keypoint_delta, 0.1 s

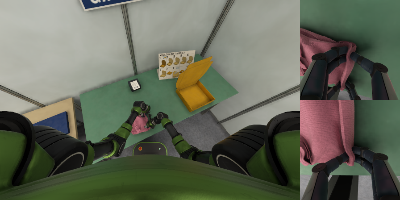R -8 974 227, -19 98 -1, 93 18 32, 3, tips 0 -9 141, 12 11 144, -12 12 145. L -53 972 345, -12 98 -13, 88 17 45, 3, tips 0 8 141, 12 -12 144, -12 -11 144. Base. Head 0 62. Camera 993, 0 88 47, 100 0 0

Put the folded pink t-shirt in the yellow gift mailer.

R498497498505500504496498501t500516492i500485494m500486494 L496499498497499498504500502t500485493i500514495m500514494 B500500500
